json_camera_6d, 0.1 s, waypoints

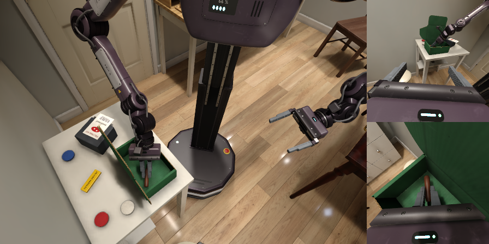R -141 200 769, -1 94 34, -100 0 -3, 13. L 336 42 686, -92 38 11, -28 -82 50, 110. Base. Camera 801, 3 -56 -83
{"right": {"position": [-0.141, 0.200, 0.769], "rotation": [0.031, 0.345, -0.938, -0.999, 0.002, -0.033], "gripper": 0.013}, "left": {"position": [0.336, 0.042, 0.686], "rotation": [-0.278, -0.429, -0.860, -0.284, -0.818, 0.500], "gripper": 0.110}, "base": [0.000, 0.000, 0.000]}

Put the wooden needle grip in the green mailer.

{"right": {"position": [-0.146, 0.209, 0.785], "rotation": [0.030, 0.347, -0.937, -0.999, -0.001, -0.032], "gripper": 0.009}, "left": {"position": [0.336, 0.042, 0.687], "rotation": [-0.277, -0.430, -0.859, -0.284, -0.818, 0.501], "gripper": 0.110}, "base": [-0.001, 0.000, 0.000]}
